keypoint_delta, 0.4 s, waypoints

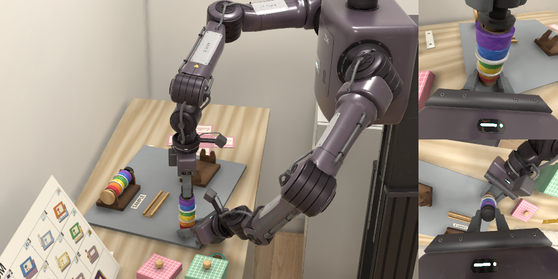R -50 1016 1488, 0 100 0, 5 0 -100, 30. L -49 1145 1487, -67 50 54, 63 0 78, 42. Base. Camera 1171, 0 50 86, 100 -1 0

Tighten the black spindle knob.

R500501500492500510508500490 L500500500494499493506500508 B500500500
